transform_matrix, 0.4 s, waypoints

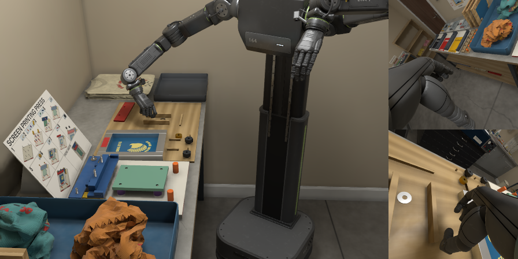R 321 -474 54, 1 -1 -100, 10 99 -1, 20, tips 13 17 90, 14 62 92, 5 37 62, -8 34 56, -18 33 50. L 501 284 492, 0 0 -100, -100 0 0, 81, tips 13 10 103, 18 -89 104, 3 -90 105, -11 -90 102, -24 -88 86. Base. Camera 1659 702 962, -72 -50 -48, -56 83 -2
right matrix: -0.994 0.105 0.007 0.321 0.105 0.994 -0.007 -0.474 -0.008 -0.007 -1.000 0.054; gripper: 0.020; thumb: 0.013 0.017 0.090; index: 0.014 0.062 0.092; middle: 0.005 0.037 0.062; ring: -0.008 0.034 0.056; little: -0.018 0.033 0.050
left matrix: 0.001 -1.000 -0.003 0.501 -1.000 -0.001 0.002 0.284 -0.002 0.003 -1.000 0.492; gripper: 0.081; thumb: 0.013 0.010 0.103; index: 0.018 -0.089 0.104; middle: 0.003 -0.090 0.105; ring: -0.011 -0.090 0.102; little: -0.024 -0.088 0.086
base: 0.000 0.000 0.000

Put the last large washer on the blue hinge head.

right matrix: -0.890 -0.457 -0.001 0.246 -0.457 0.890 0.000 -0.461 0.001 0.000 -1.000 0.036; middle: 0.005 0.036 0.062; little: -0.018 0.032 0.050
left matrix: 0.001 -1.000 -0.002 0.501 -1.000 -0.001 0.001 0.285 -0.001 0.002 -1.000 0.492
